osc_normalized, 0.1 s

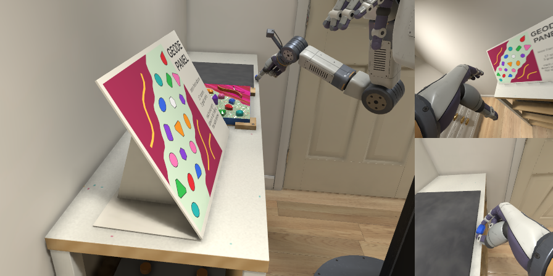R 132 -681 868, 46 -45 -77, -69 -73 2, 14, tips 15 25 124, 15 65 125, 6 44 71, -10 40 64, -21 39 57. L 382 22 1162, 34 0 -94, -94 -2 -34, 96, tips 15 12 123, 21 -106 124, 4 -106 125, -13 -107 122, -28 -104 102. Base. Camera 832 470 1257, -34 -82 -45, -93 37 2

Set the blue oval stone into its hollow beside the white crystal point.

[0.000, 0.000, 0.031, 0.000, 0.000, 0.000, 1.00, 0.000, 0.000, 0.000, 0.000, 0.000, 0.000, 0.000, 0.000, -0.008, 0.000, 0.000, -0.008, 0.003, 0.000, -0.015, 0.000, 0.000, 0.000, 0.000, 0.000, 0.000, -1.00, 0.000, 0.000, 0.000, 0.000, 0.000, 0.000, 0.000, 0.000, 0.000, 0.000, 0.000, 0.000, 0.000, 0.000, 0.000, 0.000, 0.000, 0.000]
